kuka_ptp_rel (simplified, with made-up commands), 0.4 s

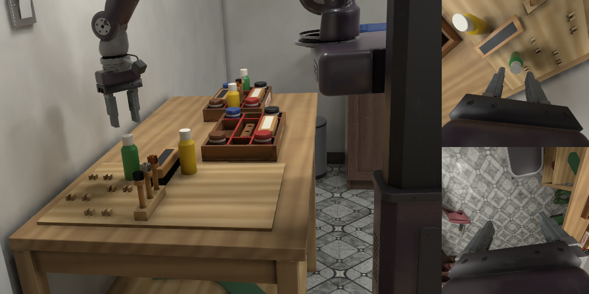R joints -6 -13 25 121 0 46 6, 311 -158 354, 0 0 -100, 0 100 0, 94. L joints 80 56 2 84 0 39 -40, 141 660 161, 0 -2 -100, -66 75 -1, 44. Torso joints 813. Base. Camera -994 297 480, 94 11 -33, 9 -99 -8

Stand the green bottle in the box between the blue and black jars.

R: PTP_REL {A1 -0.26, A2 0.00, A3 -0.03, A4 -0.03, A5 -0.07, A6 0.07, A7 0.31}
L: PTP_REL {A1 0.11, A2 1.67, A3 0.22, A4 -1.29, A5 0.01, A6 -0.54, A7 -0.12}
